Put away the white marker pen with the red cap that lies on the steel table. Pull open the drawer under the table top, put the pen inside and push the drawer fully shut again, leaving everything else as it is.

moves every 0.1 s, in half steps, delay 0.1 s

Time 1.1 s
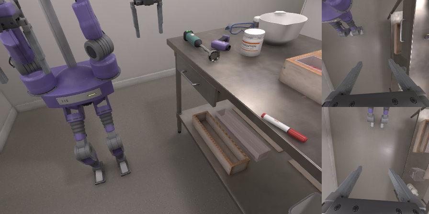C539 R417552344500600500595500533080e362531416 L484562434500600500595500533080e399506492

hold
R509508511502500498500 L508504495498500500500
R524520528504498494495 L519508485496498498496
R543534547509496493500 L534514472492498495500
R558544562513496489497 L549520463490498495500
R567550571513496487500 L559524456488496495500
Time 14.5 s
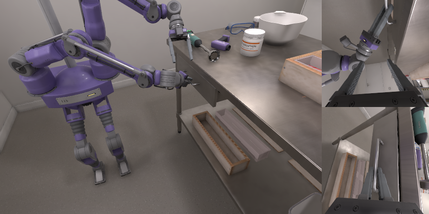C539 R530639472549550571555419520011e407569444 L518599449511572431599500516071e423507482

hold
R510500503
R504500500500502498520
hold
hold
hold
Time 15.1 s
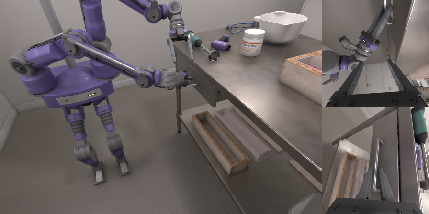C539 R530640472550550571555418519024e406568444 L519599449511572431599500516071e423507482

R496498498
R487488483
R476478466500502500526
R467468454
R463462449500500500522
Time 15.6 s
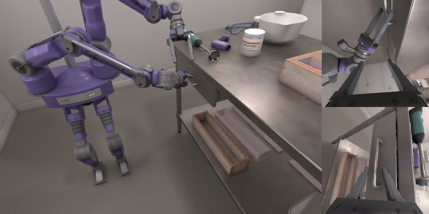C539 R528637468551550570554418519046e405564442 L519599449511572431599500516071e423507482

R469468456
R480480473
R491490485
R496496494
hold
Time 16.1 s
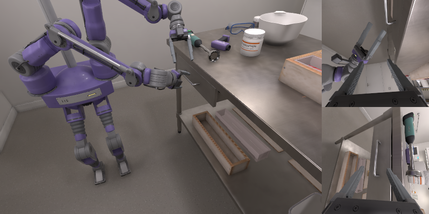C539 R521630459551550570554418519068e400556438 L519599449511572431599500516071e423507482

R500500500500500500503
hold
hold
hold
hold
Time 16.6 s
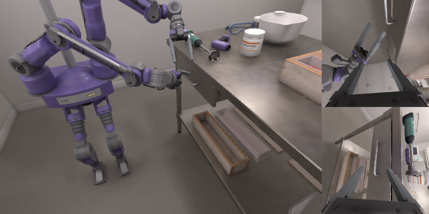C539 R521630459551550570554418519071e400556438 L519599449511572431599500516071e423507482

hold
hold
hold
hold
hold
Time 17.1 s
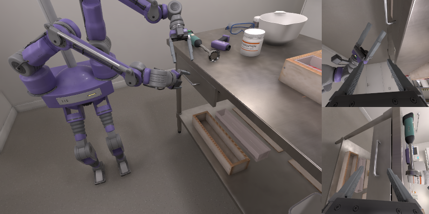C539 R521630459551550570554418519071e400556438 L519599449511572431599500516071e423507482

hold
hold
hold
hold
hold
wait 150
done
